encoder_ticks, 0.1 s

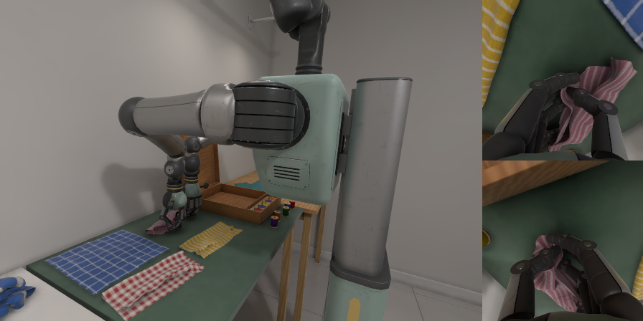R joints 96 25 -123 88 -60 6 -17, 557 -168 18, 0 0 -100, -98 18 0, 0, tips 0 -11 142, 23 -14 139, 0 4 146, -23 -15 138. L joints 90 0 -114 75 -67 7 16, 525 -35 17, -2 0 -100, 87 49 -2, 0, tips 0 14 141, 23 15 138, 0 -1 145, -23 13 140. Torso joints 733. Base. Camera -90 622 437, 45 -88 -16, -88 -47 5
3140,2334,654,3052,1362,2119,1858,0,0,-11,142,23,-14,139,0,4,146,-23,-15,138,3073,2045,752,2904,1288,2127,2230,0,0,14,141,23,15,138,0,-1,145,-23,13,140,733,0,0,2048

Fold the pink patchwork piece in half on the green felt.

3158,2342,659,3073,1350,2124,1856,0,0,12,127,23,-14,138,0,-16,137,-23,-16,138,3091,2056,759,2933,1280,2127,2222,0,0,-7,130,23,15,138,0,17,137,-23,16,138,733,0,0,2048
